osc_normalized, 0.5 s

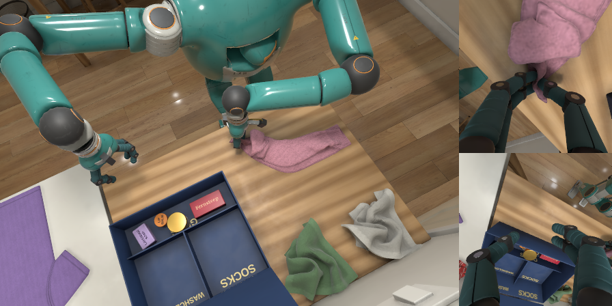R 370 -461 189, -1 1 -100, -58 82 1, 52, tips 0 -35 145, 12 34 147, -12 34 147. L 331 -126 20, -3 -2 -100, 88 -47 -1, 0, tips 0 10 146, 12 -5 147, -12 -4 147. Base. Camera 719 -216 852, -39 5 -92, 34 94 -9

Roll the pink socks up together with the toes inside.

[0.000, 0.000, 0.000, 0.000, 0.000, 0.000, 0.17, 0.000, 0.000, 0.000, 0.000, 0.000, 0.000, 0.000, 0.000, 0.000, 0.026, 0.031, 0.150, -0.377, 0.177, -0.042, 1.00, 0.000, 0.000, 0.000, 0.000, 0.000, 0.000, 0.000, 0.000, 0.000, 0.000, 0.000, 0.000]
